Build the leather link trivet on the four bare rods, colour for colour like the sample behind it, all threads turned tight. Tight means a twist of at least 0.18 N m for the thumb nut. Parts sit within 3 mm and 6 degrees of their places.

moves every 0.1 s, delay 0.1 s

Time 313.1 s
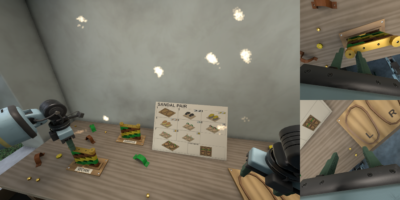C526 R587595294517596520577500436066e637539235 L401606335500600502589500455033e364558266

L500500500500446500500
L500500500500445500500
L500501500500444500500
L500500500500445500500
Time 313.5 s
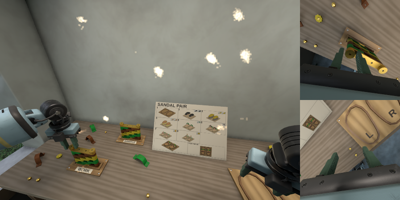C526 R587595294517596520577500436066e637539235 L401606335500600501594499534033e364558266

L500500500500445500500
L500500500500445500500e500497501
L500500500500445500500
L500499500500445500500
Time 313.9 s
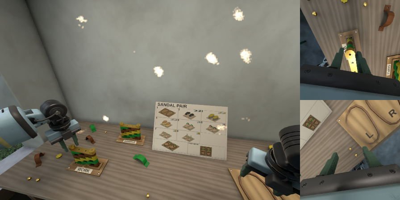C526 R587595294517596520577500436066e637539234 L401606335500600501539499592033e364557266

L500499500500445500500
L500500500500445500500
L500500500500445500500
L500500500500449500500
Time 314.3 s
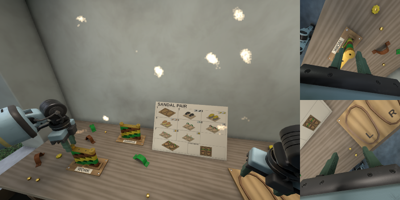C526 R587595294517596520577500436066e637539234 L401606335500600501459499591033e364558266

L500500500500468500500
L500500500500489500500
hold
hold
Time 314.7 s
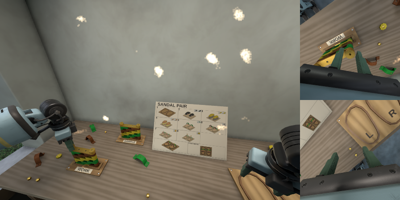C526 R587595294517596520577500436066e637539234 L401606335500600501435499576033e365559266

L500500500500523500467
L500500500500546500500e500497500
L500501500500555500500
L500500500500554500500
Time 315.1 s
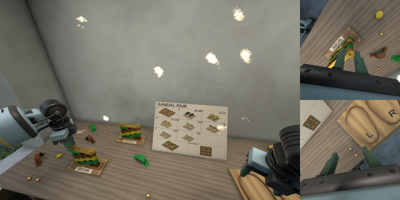C526 R587595294517596520577500436066e637539235 L401606335500600501483499599023e365558266

L500500500500554500500
L500500500500555500500
L500500500500555500500
L500500500500556500500
